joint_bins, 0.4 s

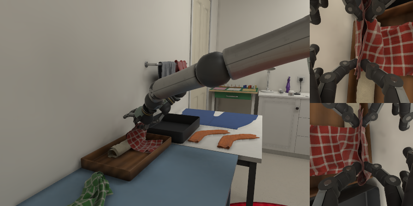R joints 70 27 -91 55 -25 2 103, 812 -119 138, 59 46 -66, 75 0 67, 0, tips 0 -8 146, 23 77 145, 0 9 149, -23 78 145. L joints 70 8 -89 43 -25 -5 106, 817 -27 133, 60 -45 -67, -75 0 -66, 0, tips 0 7 146, 23 -78 145, 0 -10 148, -23 -78 145. Torso joints 807. Camera 283 869 448, 43 -88 -19, -90 -44 0

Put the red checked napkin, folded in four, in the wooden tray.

122 133 121 142 140 120 132 0 128 128 128 128 128 128 128 128 128 128 128 128 123 138 118 146 138 121 135 0 128 128 128 128 128 128 128 128 128 128 128 128 128
